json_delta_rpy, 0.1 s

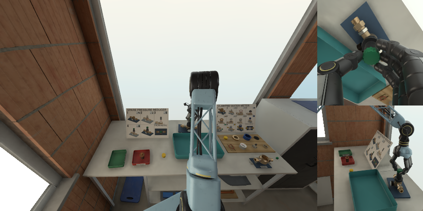R 675 -428 155, 1 0 -100, 34 -94 0, 34, tips 0 -27 176, 30 20 177, 0 31 178, -30 21 177. Camera 23 171 857, 78 -30 -55, -36 -93 0

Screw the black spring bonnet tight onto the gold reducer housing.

{"arm": {"position": {"x": 0.5, "y": 0.2, "z": -1.0}, "rotation": {"roll": 0.0, "pitch": 0.0, "yaw": -10.7}, "grip": 0.13}}
